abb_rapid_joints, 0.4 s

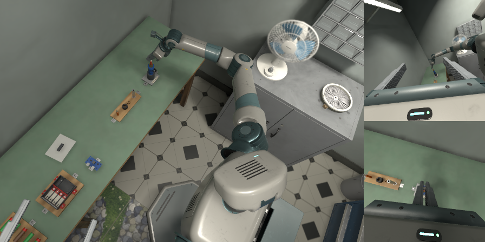R joints 50 64 -49 86 -111 63 10, 711 -536 998, 50 6 -87, 12 -99 0, 7. L joints 49 66 14 126 -47 64 -22, 384 259 1531, 30 -95 -7, -91 -26 -32, 128. Torso joints 821. Base. Camera 218 177 2094, 11 -40 -91, -84 -53 13
T_ROB_R: MoveAbsJ [50.3,63.7,-49.2,85.8,-111.5,62.9,9.6], vmax, fine, tool0;
T_ROB_R: g_MoveTo 6.8;
T_ROB_L: MoveAbsJ [49.0,65.6,14.1,126.3,-46.9,64.3,-21.5], vmax, fine, tool0;
T_ROB_L: g_MoveTo 128.0;
Set_torso [820.8];
Set_base [0.0,0.0,0.0];

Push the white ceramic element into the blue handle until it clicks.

T_ROB_R: MoveAbsJ [50.0,63.7,-49.3,85.6,-111.6,62.5,9.6], vmax, fine, tool0;
T_ROB_R: g_MoveTo 0.0;
Set_base [0.0,0.1,0.0];
